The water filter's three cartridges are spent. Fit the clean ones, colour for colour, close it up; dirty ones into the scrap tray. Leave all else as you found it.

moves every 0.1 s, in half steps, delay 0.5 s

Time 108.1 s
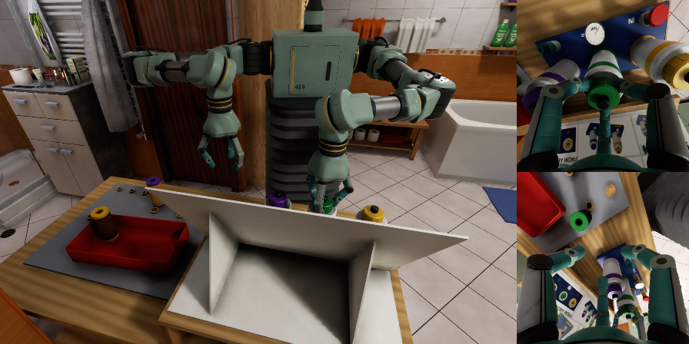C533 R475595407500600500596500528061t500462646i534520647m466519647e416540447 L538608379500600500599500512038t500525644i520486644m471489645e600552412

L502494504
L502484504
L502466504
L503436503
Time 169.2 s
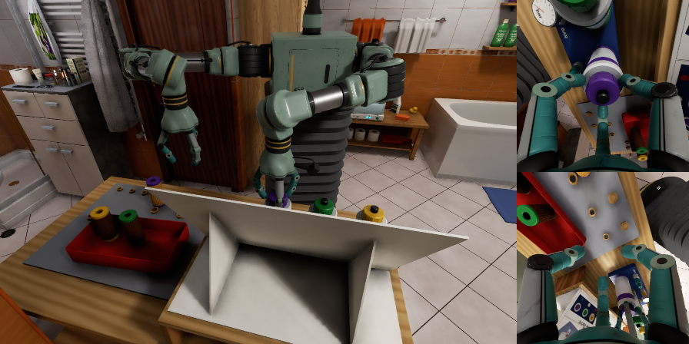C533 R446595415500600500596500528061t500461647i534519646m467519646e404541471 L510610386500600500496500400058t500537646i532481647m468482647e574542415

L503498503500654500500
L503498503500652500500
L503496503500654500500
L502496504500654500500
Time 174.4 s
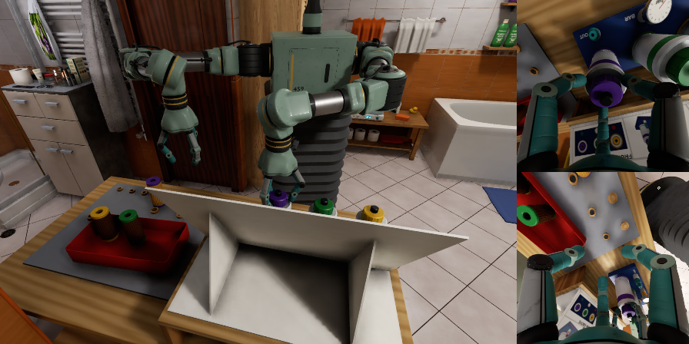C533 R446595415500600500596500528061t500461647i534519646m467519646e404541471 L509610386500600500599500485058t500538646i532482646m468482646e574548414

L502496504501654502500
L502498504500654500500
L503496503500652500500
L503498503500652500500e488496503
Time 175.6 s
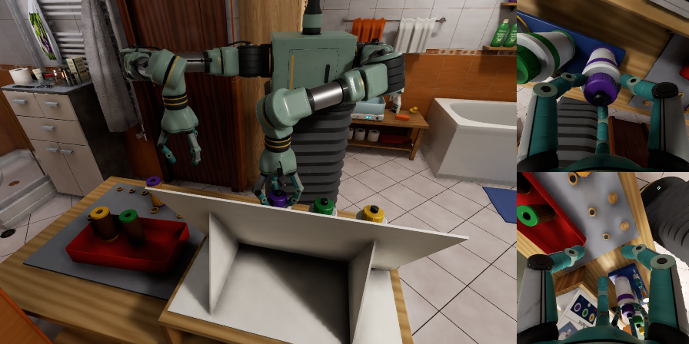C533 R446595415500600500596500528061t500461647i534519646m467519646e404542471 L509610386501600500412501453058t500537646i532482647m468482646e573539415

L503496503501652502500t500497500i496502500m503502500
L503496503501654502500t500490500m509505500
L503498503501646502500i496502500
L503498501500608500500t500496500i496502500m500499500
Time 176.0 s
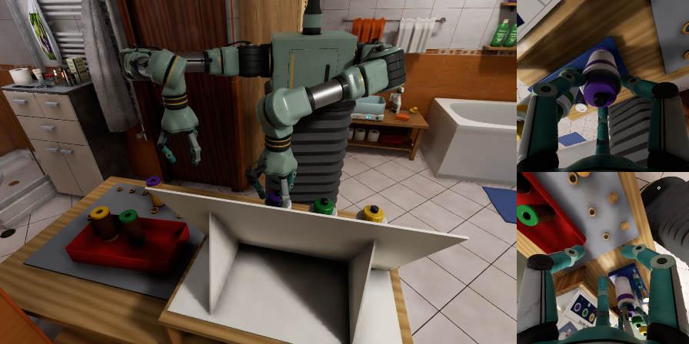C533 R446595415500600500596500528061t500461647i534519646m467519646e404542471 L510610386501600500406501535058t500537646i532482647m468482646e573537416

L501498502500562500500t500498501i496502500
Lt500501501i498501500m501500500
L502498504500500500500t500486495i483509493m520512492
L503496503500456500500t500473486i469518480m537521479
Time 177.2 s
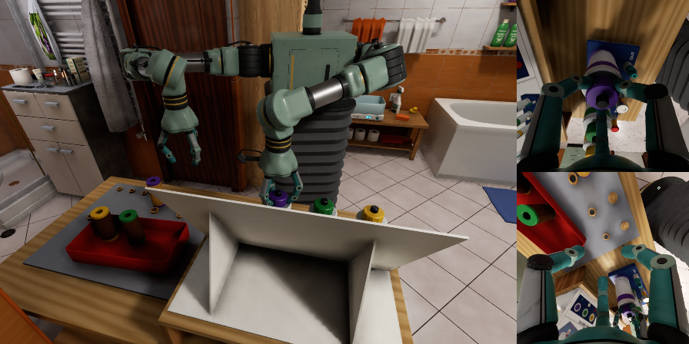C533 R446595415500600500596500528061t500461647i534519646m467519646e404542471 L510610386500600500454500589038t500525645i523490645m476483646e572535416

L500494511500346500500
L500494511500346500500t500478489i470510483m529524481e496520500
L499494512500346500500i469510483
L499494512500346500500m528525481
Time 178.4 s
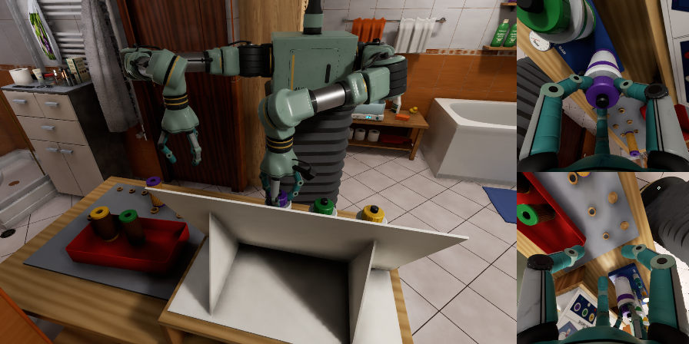C533 R446595415500600500596500528061t500461647i534519646m467519646e404541471 L511610385501600500485500401038t500526645i523489645m475484646e574541415

L493494503500348500500t500481492i478509489m524517487e494528501
L493494503500346500500t500493498i492502497m509506497
L495494502498354501500t500500499i501499500m500499500
L496494502498392501500t500501500i502497500m499498500
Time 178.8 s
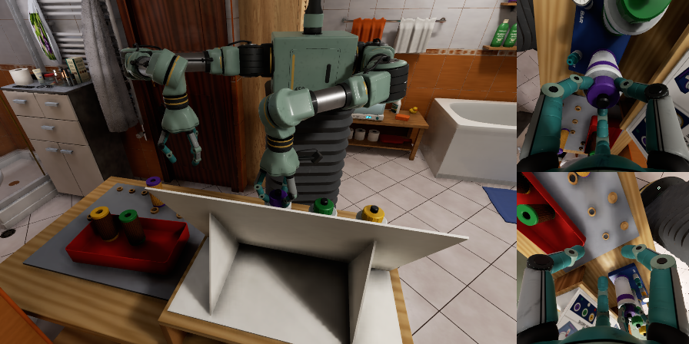C533 R446594415500600500596500528061t500461647i534519646m467519646e404542471 L511609386501600500564500423038t500527646i523490645m475485646e574543415

L499496503t500501499i503496500m498497500
Lt500501499i503497500m497497500
Lt500504500i506495501m495497500
Lt500505500i505495501
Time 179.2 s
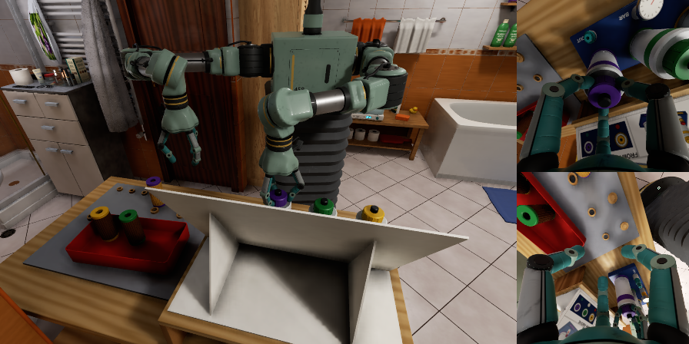C533 R446595415500600500596500528061t500461647i534519646m467519646e404542471 L510609386500600500600500495040t500529646i523491645m474486646e574546415

Li504495501
L503498503500508500500i503497501
L503498503500546500500i502498501
L503496503500590500500
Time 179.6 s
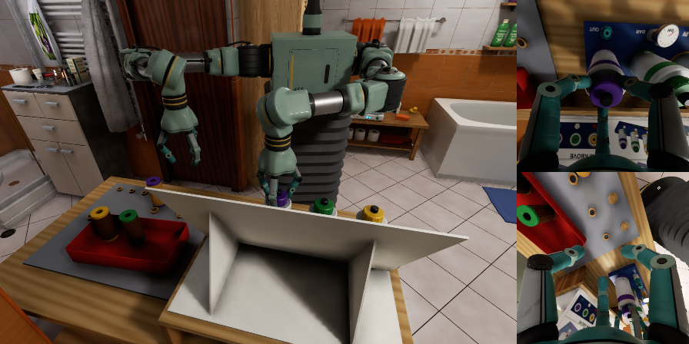C533 R445595415500600500596500528061t500461647i534519646m467519646e404542471 L509609386500600500595500531047t500533646i526488645m472483646e574548414

L503496503500626500500t500499500
L502496504501644502500
L502498504501650502500
L503498503500652500500
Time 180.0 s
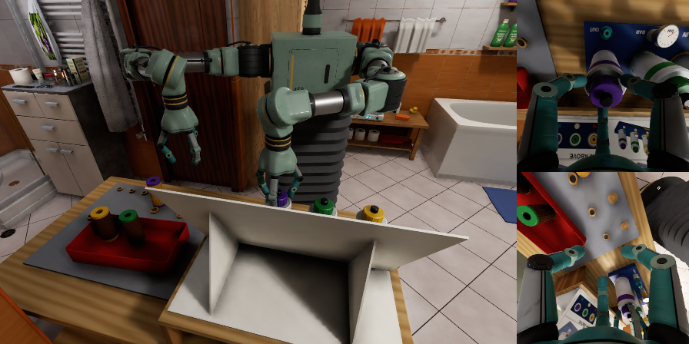C533 R446595415500600500596500528061t500461647i534519646m467519646e404542471 L509609386500600500596500529057t500537646i531483646m468482646e574548414

L503496501500654500500
L503496503500654500500
L503496503500654500500
L502496504500654500500
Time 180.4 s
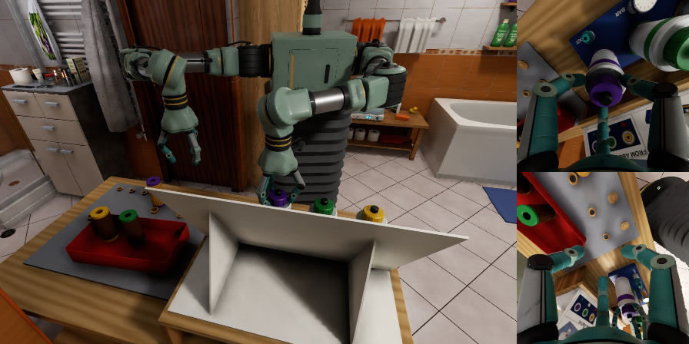C533 R446595415500600500596500528061t500461647i534519646m467519646e404542471 L510609386500600500594500465057t500537646i532482647m468482646e574546414

L502498504500654500500
L502498504500654500500
L503498503500652500500
L503498503500652500500
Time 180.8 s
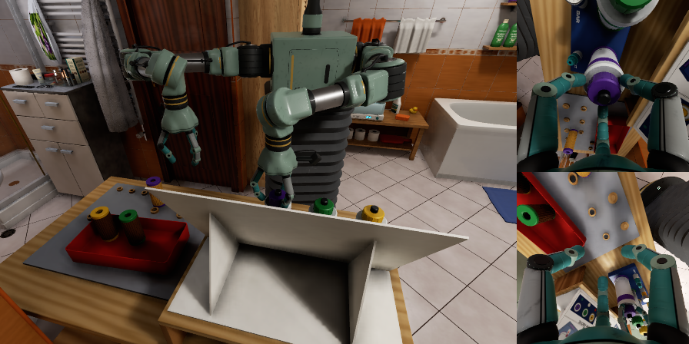C533 R446595415500600500596500528061t500461647i534519646m467519646e404542471 L510609386500600500537500407057t500537646i532482647m468482646e574542415

L503496503501654502500
L503496503501654502500e491500500
L503496503500654500500
L503498503500654500500
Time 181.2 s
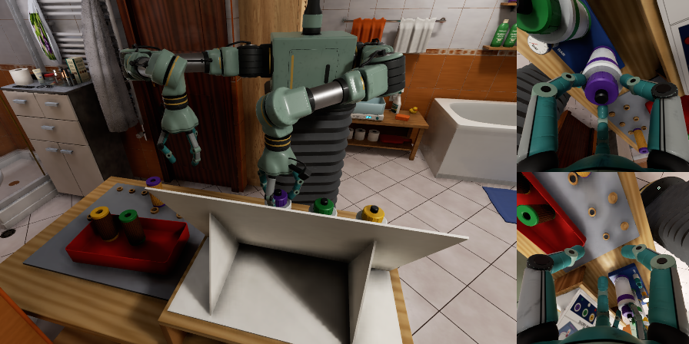C533 R446595415500600500596500528061t500461647i534519646m467519646e404542471 L509609386501600500456500410057t500537646i532482647m468482646e573539415

L502498504500654500500
L502498504500654500500
L502496504500652500500
L503496503500652500500t500497500i496502500m503502500
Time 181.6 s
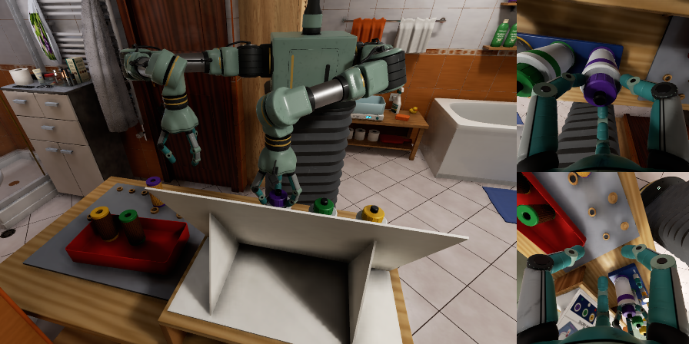C533 R446595415500600500596500528061t500461647i534519646m467519646e404542471 L510609386500600500404500473057t500537646i532482647m468482646e573537415

L503496503500654500500t500489500i490506500m510506500
L503498503500646500500
L503500503500608500500t500494498i490506496m510506497
Lt500485493i477513487m525513487
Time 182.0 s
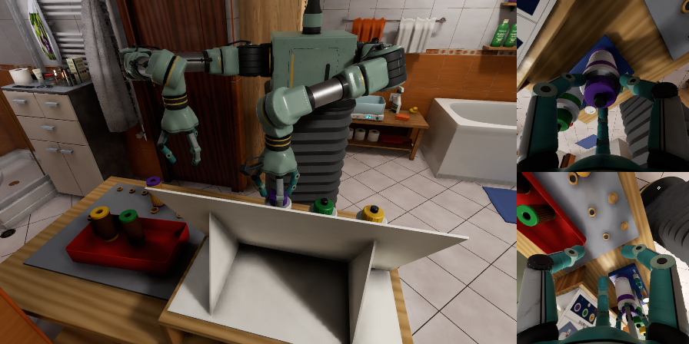C533 R446595415500600500596500528061t500461647i534519646m467519646e404541471 L509609386500600500416501553057t500537646i532482647m468482646e573536416

L502500504t500473485i465520474m539520473
L500498504501502502500t500471483i463521471m541521469
L500496504501458502500i464520472
L502496504500410500500i464519473m541521470
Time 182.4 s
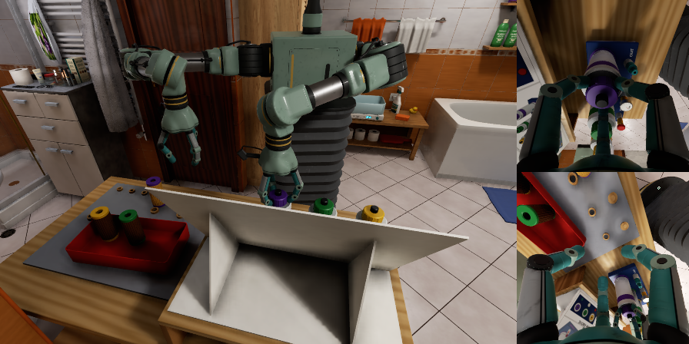C533 R446595415500600500596500528061t500461647i534519646m467519646e404541471 L510609386500600499481501598042t500527646i525486647m472486647e572534416

L502494504500372500500t500473485m540521471
L500494504500354500500e496518500
L500494504500348500500
L502494505498346501500
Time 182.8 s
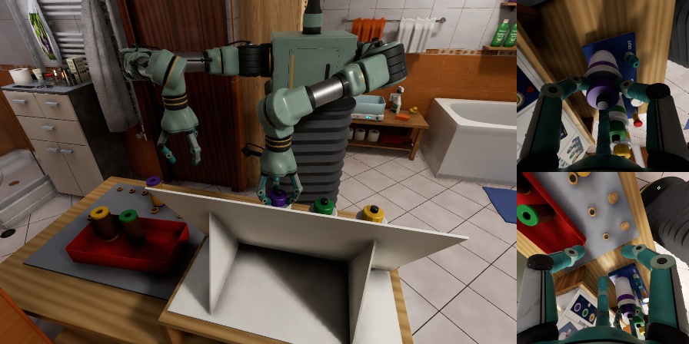C533 R446595415500600500596500528061t500461647i534519646m467519646e404541471 L510610386500600500496500600038t500525644i523489644m474487645e572534416

L501494506498346501500
L501492506498346501500i462517473m538523471
L501492506501346502500
L501492508501346502500
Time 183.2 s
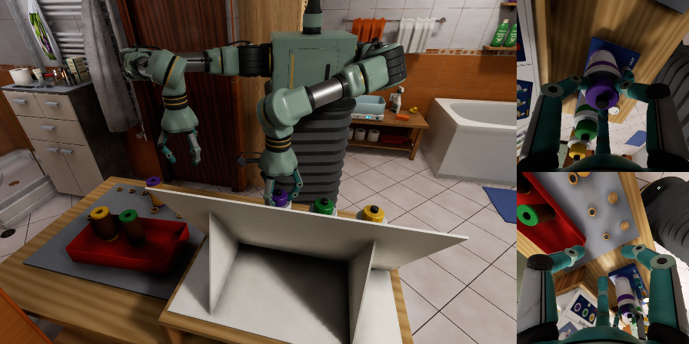C533 R446595415500600500596500528061t500461647i534519646m467519646e404541471 L510610386501600500437501577037t500525644i523489644m475486645e572535416

L500492509501346502500
L500492509500346500500
L498492510500344500500i460516472m537524471
L498492510500344500500
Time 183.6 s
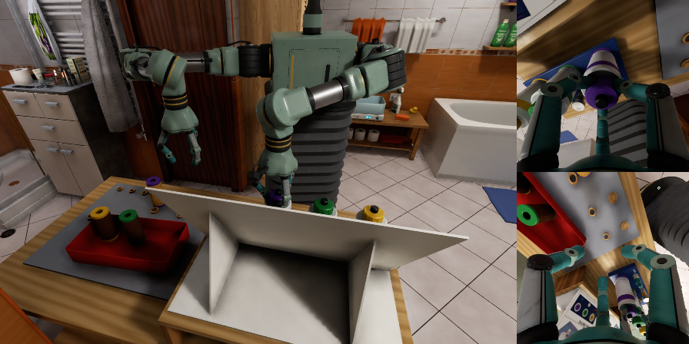C533 R446595414500600500596500528061t500461647i534519646m467519646e404542471 L510609385501600499400501505038t500525644i524489644m475485645e573537415

L498490510500346500500
L496490511500346500500e498520501
L496490511500346500500
L495490509498346501500i460514473m537524472
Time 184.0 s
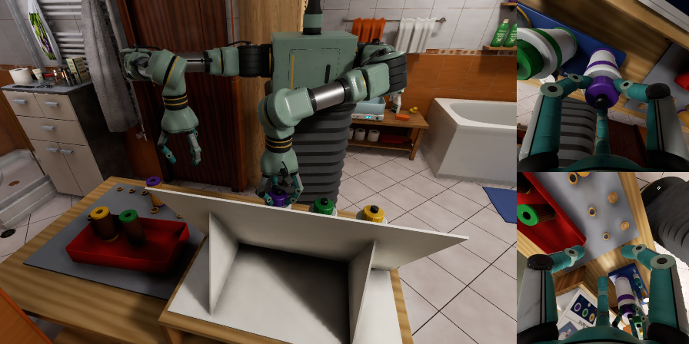C533 R446595414500600500596500528061t500461647i534519646m467519646e404542471 L510609385500600500429500429038t500525644i525489644m476485645e573538415

L493490510498346501500
L493490510498346501500
L493490508500346500500
L494490505500346500500
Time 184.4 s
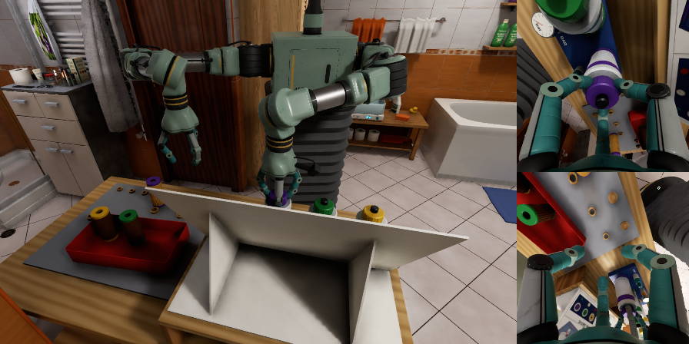C533 R446595414500600500596500528061t500461647i534519646m467519646e404542471 L511609385500600501506501400038t500526644i524489644m475486645e574540415

L494488505500346500500
L495488504498354501500
L495488502498392501500
Li464516475m540521471
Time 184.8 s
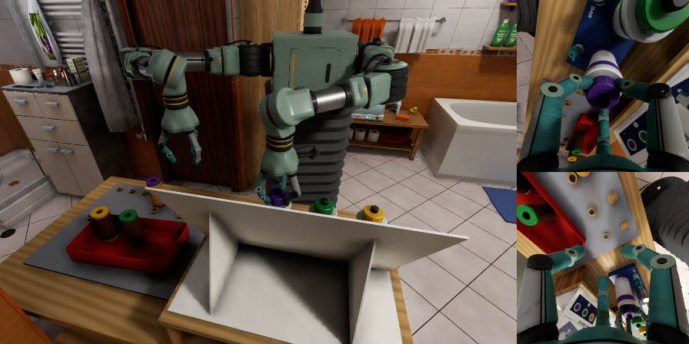C533 R446595415500600500596500528061t500461647i534519646m467519646e404541471 L511609386500600500578500437038t500527644i524490644m475488645e575543414

L505496502
Lm543520470
hold
hold
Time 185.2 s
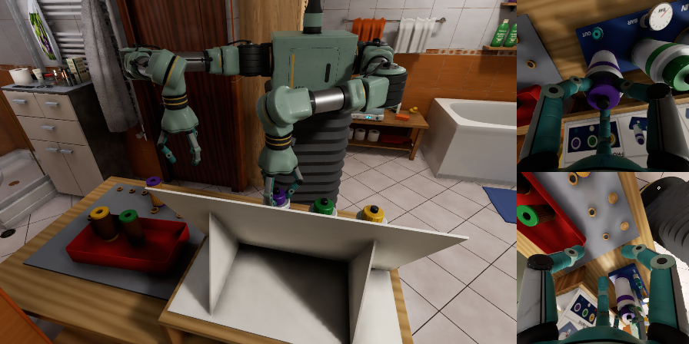C533 R445595415500600500596500528061t500461647i534519646m467519646e404541471 L509608386500600500599500514038t500526644i521487644m472489645e574546415

L502484504i466518475m543520470
L502466504500502500500
L502434504
L503406503500504500500
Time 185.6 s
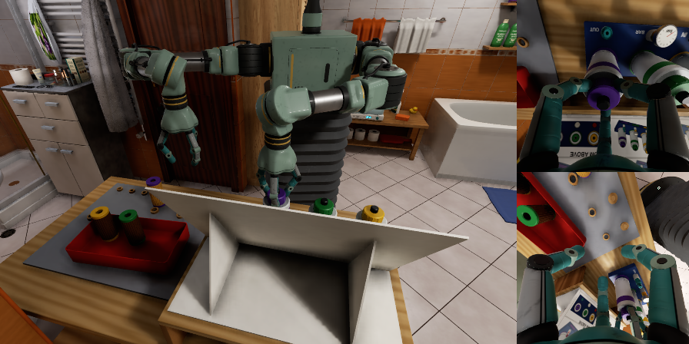C533 R446595415500600500596500528061t500461647i534519646m467519646e404541471 L509608386500600500595500531038t500526643i520486644m471489645e574546414

L503376503i466519475m543519469
R505496502 L504358505500506500500
R513498499 L514352511e497410517
R527498492 L530360522500506500500
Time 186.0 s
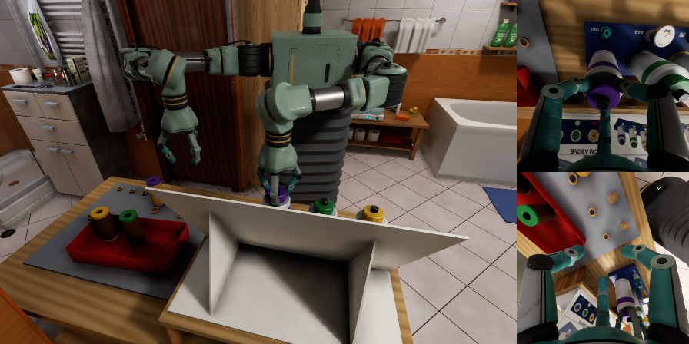C533 R446595415500600500596500528061t500461647i534519646m467519646e404541471 L509606386500600500595500531038t500526643i520487644m472489645e574546414

R552500479e518492452 L561394543
R577502467 L594434563500504500500
R605504455 L620466577500504500500
R621506448 L633482585500504500500
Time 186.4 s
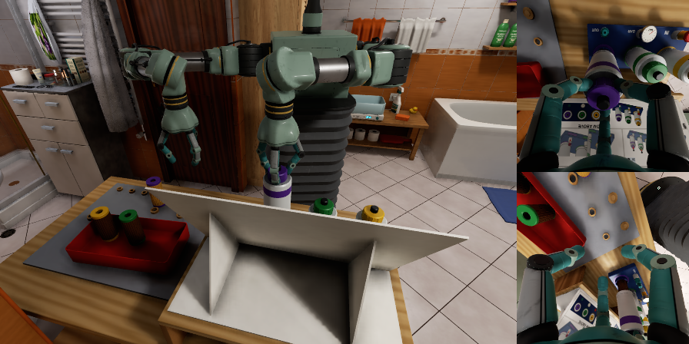C533 R446595415500600500596500528061t500461647i534519646m467519646e404541471 L510587386500600500596500529038t500526643i521487644m472488645e574534415

R630506444 L634488589500504500500
R632508443 L632490590502504499500i466519475m543518469
R635508444 L631490590502504499500
R635508444 L628490589502504499500
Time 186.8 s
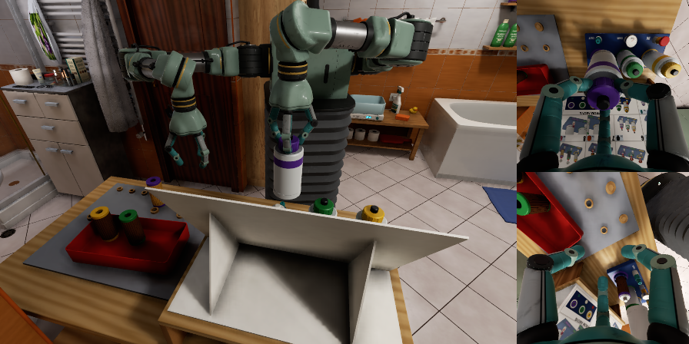C533 R453595411500600500596500528061t500461647i534519646m467519646e406540465 L519572393500600500596500526038t500526643i521487644m472488645e582523416

R637508443 L624492585502504499500
R635508444 L614492578502504499500
R628506447 L589494561502504499500
R613506454 L564496544502504499500
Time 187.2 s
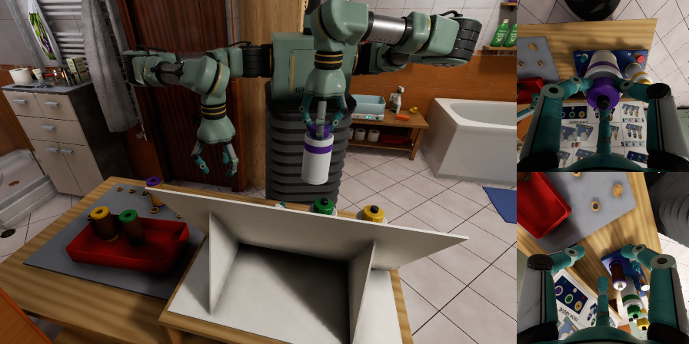C533 R474597402500600501596500528061t500461647i534519646m467519646e417540447 L539570406500600499597501524037t500526643i521488644m473488645e605522415

R585504464 L536496527
R557502476
R532500488
R515498495
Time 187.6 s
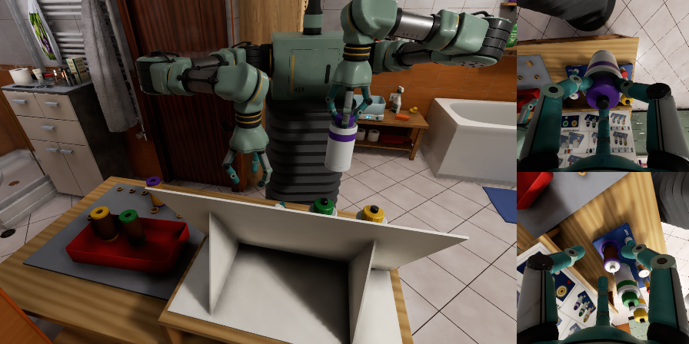C533 R495598393500600501596500528061t500461647i534519646m467519646e432540430 L558568419499600499598501522037t500525643i522489644m474487645e624523418

hold
hold
hold
hold
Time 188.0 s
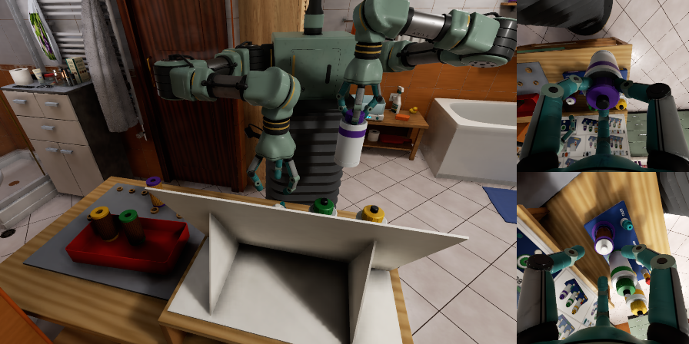C533 R508599387500600501596500528061t500461647i534519646m467519646e446541421 L564568423500600500598500521037t500525643i522489644m474487645e632524421

L499498503
R499498503
L497498503
Li464517475m542521469
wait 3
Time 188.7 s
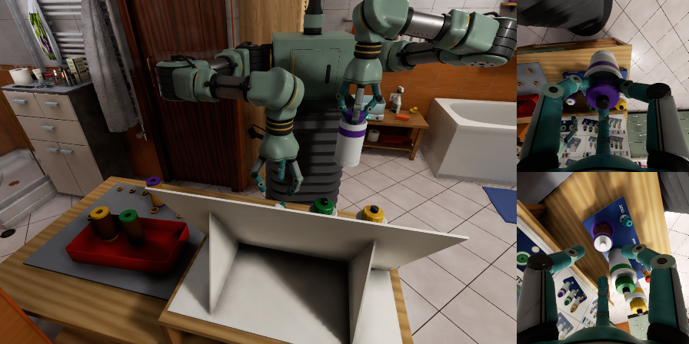C533 R510599386500600500596500528061t500461647i534519646m467519646e448541420 L564568423500600500598500520037t500525643i522489644m474487645e632524421

R502506504t500503500i497498500m503498500
R502518504t500510498i487493497m512493497
R503540503t500504499i496498499m504498499
R503560501498500501500t500499501i501501501m498501501
R504576500t500496501
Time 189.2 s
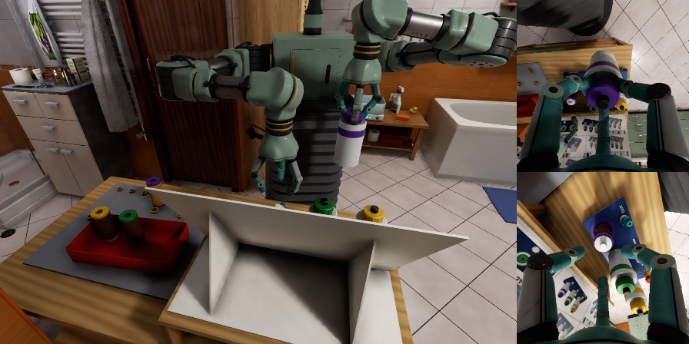C533 R510599386500600500596500528061t500461647i534519646m467519646e448542420 L563569423500600500598500520037t500526643i522488644m473487645e632524421

R503586501t500497501
R503584501
R502578504t500504500i496497500m504498500
R502560504t500506500
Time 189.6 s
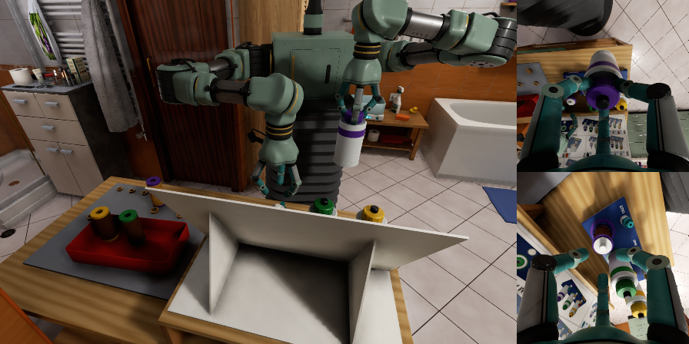C533 R510603386500600500596500528046t500467645i527515645m474515645e448543420 L563569423500600500598500520037t500526643i522488644m473487645e632524421

R502544504t500507498i491495497m509495497
R501524502t500503500i497498500m502498500
R501510502t500504500i496498500m504498500
Ri502501501m498501501 Lt499474486i464516476m542521468
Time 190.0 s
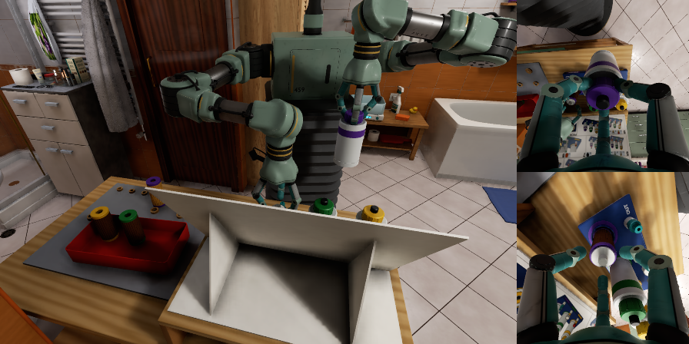C533 R510617386500600500596500528056t500464647i531518647m469518647e448551420 L563569423500600500598500520037t500526643i522488644m473487645e632524421

Rt500504500
Rt500508497i488493495m510494496
Rt500516493i477487489m522487490
R502486504t500521490i470483484m529483484
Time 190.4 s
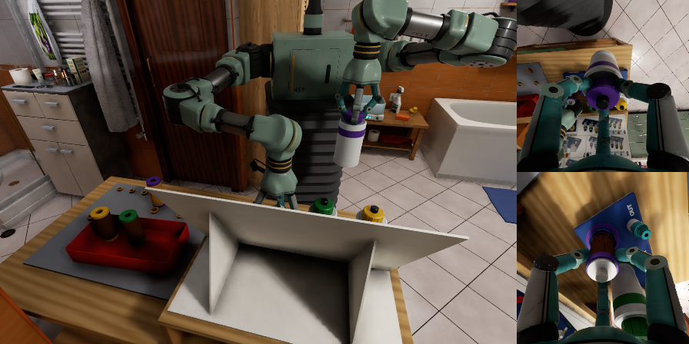C533 R510624386500600500596500528043t500470646i526515646m474515646e449557420 L563569423500600500598500520037t500526643i522488644m473487645e632524421

R501470502i473485485
R496440502
R484418503
R447418504
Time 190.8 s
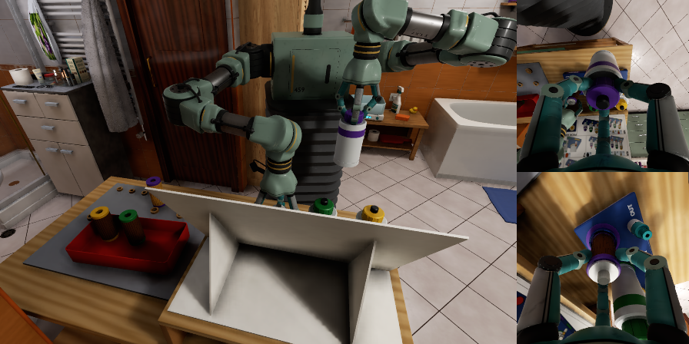C533 R510624386500600500596500528039t500474646i525514646m475514646e449557420 L563569423500600500598500520038t500526643i522488644m473487645e632524421

R408438506
R375464506
R358482507 Lt499474486m543521467
R351492506
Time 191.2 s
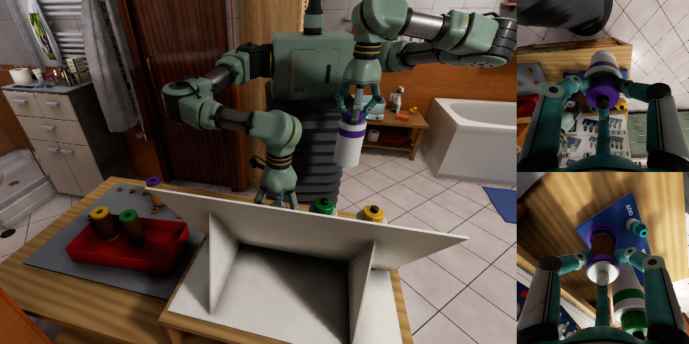C533 R510620386500600500596500528037t500475645i523513645m475513646e449555420 L563569423500600500598500521038t500526643i522488644m473487645e632524421

R351494506
R352496507
R352496507
R352496507
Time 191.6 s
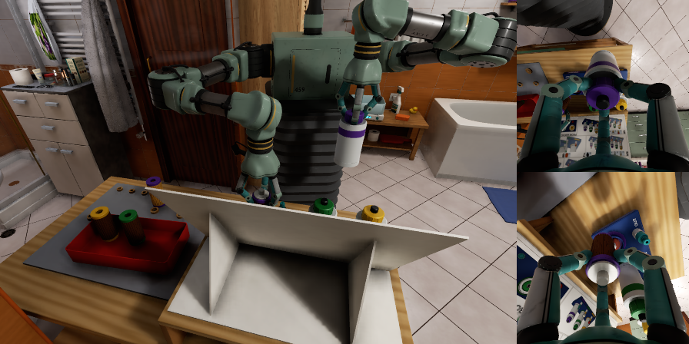C533 R496611386500600499596500528037t500475645i523513645m475513646e440548425 L564569423500600500598500520038t500526643i522488644m473487645e632524421

R351496506
R351496506
R354496507e465490553
R363496507
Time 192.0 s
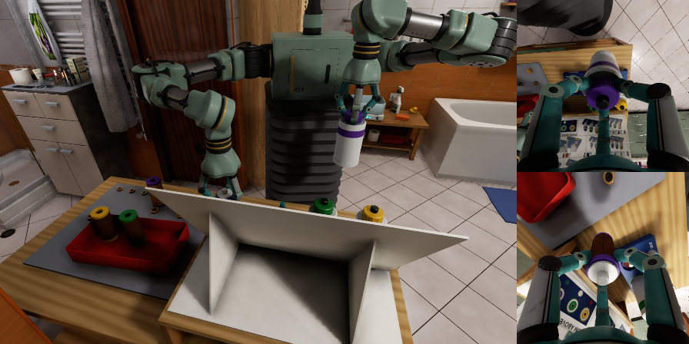C533 R472610386500600500596500528037t500475645i523513645m475513646e425547436 L563569423500600500598500520038t500526643i522488644m473487645e632524421

R378496507
R406496505
R434496505
R464494503
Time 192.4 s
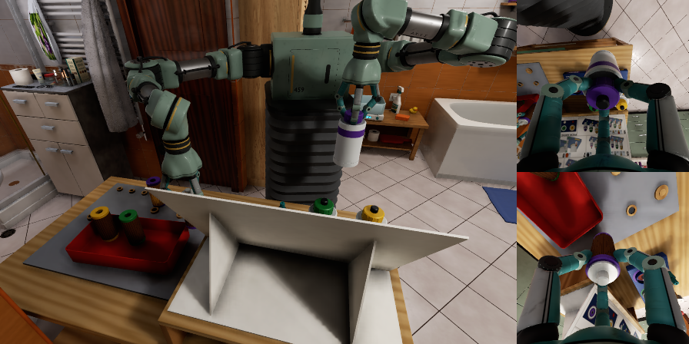C533 R448610386500600500596500528037t500475645i523513645m475513646e416546448 L563568423500600500598500520038t500526643i522488644m473487645e632524421

hold
R495494502
hold
Lt499474487m543521466
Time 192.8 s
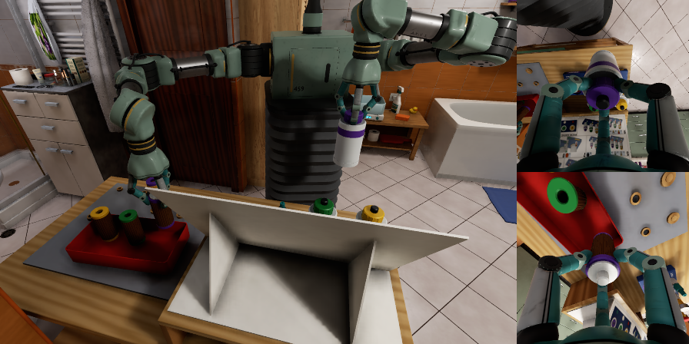C533 R429610386500600500596500528037t500475645i523513645m475513646e411545455 L563569423500600500598500520038t500526643i522488644m473487645e632524421

R502496504
hold
hold
hold
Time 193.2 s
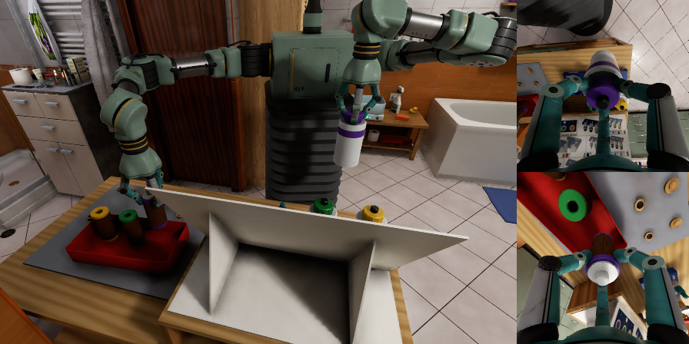C533 R426610386500600500596500528037t500475645i523513645m475513646e410545456 L563569423500600500598500520038t500526643i522488644m473487645e632524421

hold
R505494502
Ri475485486
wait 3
R502504504 Lt499474487i465516477m544521465
R502518504
R502542504
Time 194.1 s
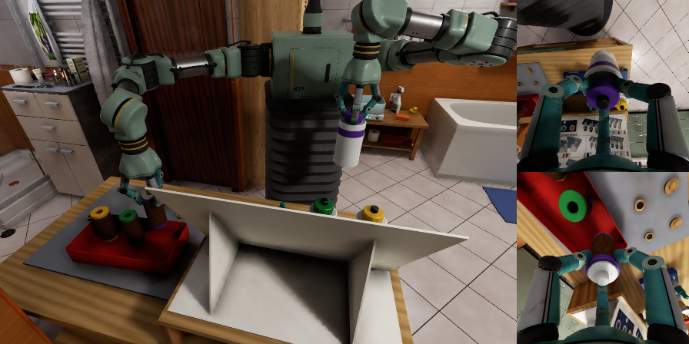C533 R426610387500600500596500528037t500475645i523513645m475513646e410545456 L563569423500600500598500520038t500526644i522488644m473487645e632524421

R502562504
R502576504
R501580502
R501568502
R502552504
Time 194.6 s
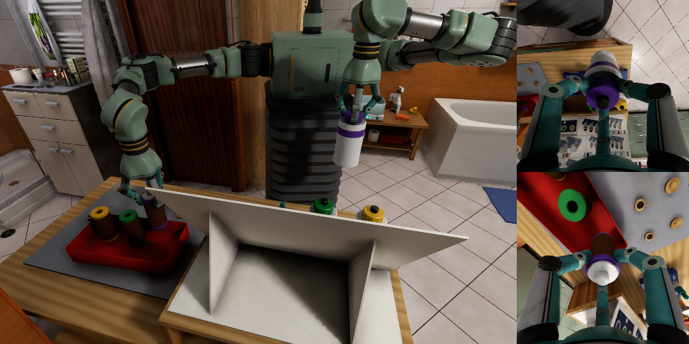C533 R426611387500600500596500528037t500475645i523512645m476513646e410545456 L563568423500600500598500520038t500525644i522488645m474487645e632524421

R502534504
R502524504t500515493i480489490m521487489
Rt500505498i493496497m508495497
R503506503t500499500i501500500m499500500
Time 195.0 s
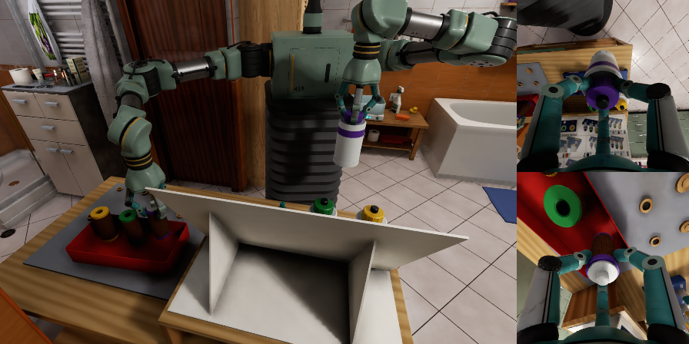C533 R426623387500600500596500528037t500475645i523512645m476513646e411550455 L563569423500600500598500521038t500525644i523488645m474487645e632524421

Rt500498500i502501500m498502500
Rt500497500i502502500m497502500
Rt500497500i503502500m497502500
Rt500494500i505504500m496503500
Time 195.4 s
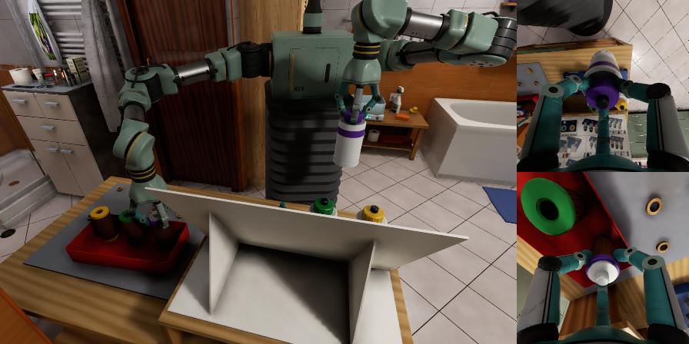C533 R426630387500600500596500528037t500475645i523512645m475513646e412554454 L563569423500600500598500520038t500525644i523488645m474487645e632524421

Ri504503501m497502501
R502496504t500496501i503503501m498502501
hold
hold
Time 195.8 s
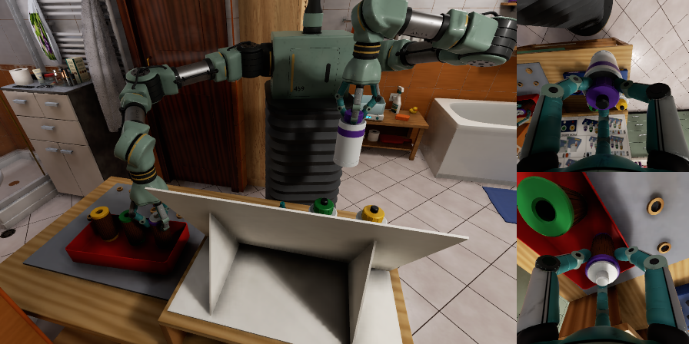C533 R426631387500600499596500528043t500471646i526513646m473514646e412554454 L563568423500600500598500521038t500525644i523488645m474487645e632524421

hold
R501496502
hold
hold
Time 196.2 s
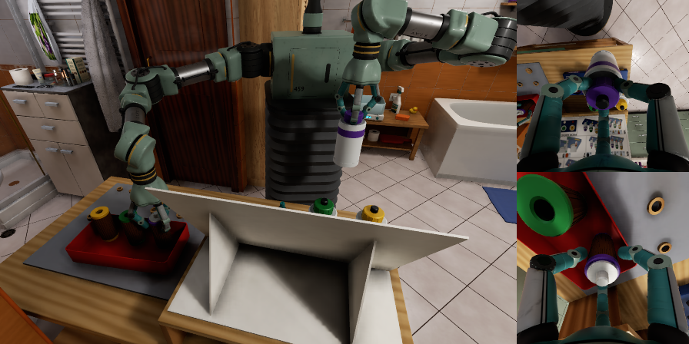C533 R426632387500600500596500528053t500466646i530517646m469517646e412554454 L563569423500600500598500520038t500525644i523488645m474487645e632524421

R501488502
R501478502
R501460502 Lt499475487
R502446504t500505500i496498500m504498500
R501446502m505498500
R501456502503500501500t500505500i496497500m505497500
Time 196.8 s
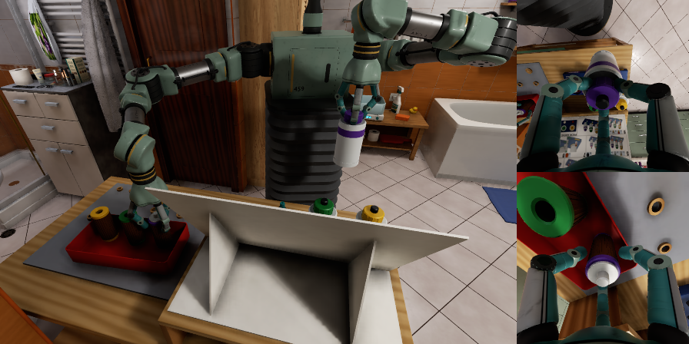C533 R426632387500600500596500528054t500465647i530517647m469518647e412554454 L563569423500600500598500521038t500525644i523488645m474487645e632524421

R501472502t500505500i496497500m505497500
Rt500505500i496497500m505497500
Rt500505500i495498500m505497500
Rt500505500i495498500m505497500
